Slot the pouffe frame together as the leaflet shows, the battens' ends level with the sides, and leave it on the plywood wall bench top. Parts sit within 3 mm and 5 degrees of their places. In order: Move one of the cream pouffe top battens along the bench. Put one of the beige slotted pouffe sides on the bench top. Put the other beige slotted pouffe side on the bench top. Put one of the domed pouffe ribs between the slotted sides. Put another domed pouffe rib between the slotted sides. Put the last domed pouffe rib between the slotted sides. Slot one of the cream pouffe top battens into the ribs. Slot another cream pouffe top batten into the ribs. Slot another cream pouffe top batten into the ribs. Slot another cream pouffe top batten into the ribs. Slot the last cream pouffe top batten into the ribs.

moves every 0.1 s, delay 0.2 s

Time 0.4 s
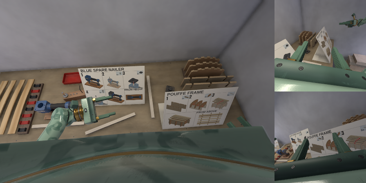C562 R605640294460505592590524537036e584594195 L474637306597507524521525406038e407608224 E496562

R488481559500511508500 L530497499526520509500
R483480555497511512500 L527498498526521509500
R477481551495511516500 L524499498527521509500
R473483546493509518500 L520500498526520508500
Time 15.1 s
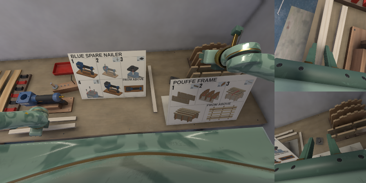C562 R574608351503571571600500496036e623560263 L357683287447584495490500600021e372572258 E496562

hold
hold
hold
hold
hold
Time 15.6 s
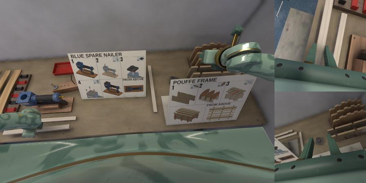C562 R574608351503571571600500496036e623560263 L353683287446584495491500600021e372572258 E496562

L499504500
L499505500
hold
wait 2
L498509499
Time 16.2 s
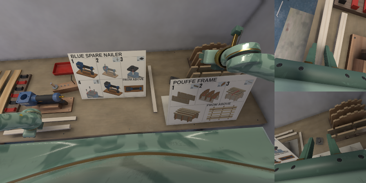C562 R574608351503571571600500496036e623560263 L353684287447584495491500600021e372573258 E496562

L497516499
L498517500
L499515500
L499514499
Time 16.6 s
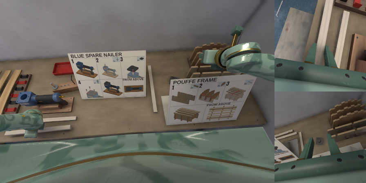C562 R574608351503571571600500496036e623560263 L352688287447584495491500600021e375577259 E496562

L498513499
L499509500
hold
hold
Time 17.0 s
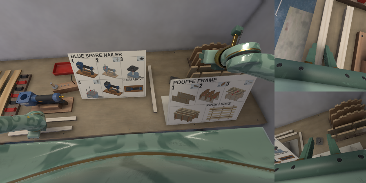C562 R574608351503571571600500496036e623560263 L352692287447584495491500600021e378580259 E496562

L498503499
L498503499500499500514
L498503499500499500512
hold
hold
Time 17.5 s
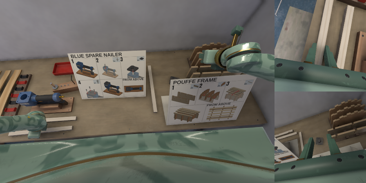C562 R574608351503571571600500496036e623560263 L352692287446584495490500599035e378580259 E496562

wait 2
L498502500
L499492500
L499481500500501500500
L500467501500503500500
